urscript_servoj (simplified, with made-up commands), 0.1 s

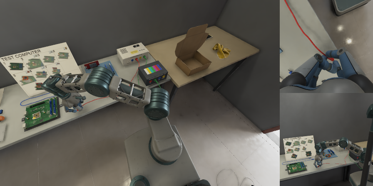R joints 1 -66 58 56 10 69 -57, 464 441 44, 3 -8 -100, -39 92 -8, 0, tips 0 28 121, 10 0 154, 0 45 158, -10 0 154. Torso joints 568. Base. Camera 9 144 728, 54 -16 -82, -28 -96 0
servoj([0.0176, -1.1549, 1.0120, 0.9793, 0.1760, 1.1997, -0.9995])
rq_move(255)
set_thumb([0.000, 0.028, 0.121])
set_index([0.010, 0.000, 0.154])
set_middle([0.000, 0.045, 0.158])
set_ring([-0.010, 0.000, 0.154])
set_torso([0.568])
set_base([0.000, 0.000, 0.0000])

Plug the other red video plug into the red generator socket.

servoj([0.1050, -1.2058, 0.9314, 1.0217, 0.0657, 1.2113, -0.8229])
set_index([-0.006, 0.000, 0.144])
set_ring([0.005, 0.000, 0.145])
set_base([0.000, 0.000, -0.0001])
